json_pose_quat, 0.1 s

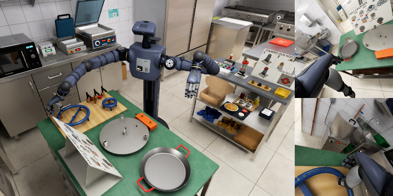R 736 -402 961, 0 0 -100, 57 -82 0, 38, tips 15 20 124, 21 73 125, 4 73 125, -12 74 122, -28 76 109. L 423 440 1170, 0 0 -100, -100 0 0, 96, tips 15 12 123, 21 -106 124, 4 -106 125, -13 -107 122, -28 -104 102. Base. Camera 1436 545 1819, -76 -29 -59, -37 93 2
{"right": {"position": [0.736, -0.402, 0.961], "rotation": [0.001, -0.955, -0.297, -0.001], "gripper": 0.038, "thumb": [0.015, 0.020, 0.124], "index": [0.021, 0.073, 0.125], "middle": [0.004, 0.073, 0.125], "ring": [-0.012, 0.074, 0.122], "little": [-0.028, 0.076, 0.109]}, "left": {"position": [0.423, 0.440, 1.170], "rotation": [0.000, 0.707, -0.707, 0.000], "gripper": 0.096, "thumb": [0.015, 0.012, 0.123], "index": [0.021, -0.106, 0.124], "middle": [0.004, -0.106, 0.125], "ring": [-0.013, -0.107, 0.122], "little": [-0.028, -0.104, 0.102]}, "base": [0.000, 0.000, 0.000]}

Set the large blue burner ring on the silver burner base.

{"right": {"position": [0.736, -0.401, 0.961], "index": [0.021, 0.074, 0.126]}, "left": {"position": [0.429, 0.440, 1.164], "rotation": [0.007, 0.707, -0.707, 0.013]}, "base": [0.000, 0.000, 0.001]}
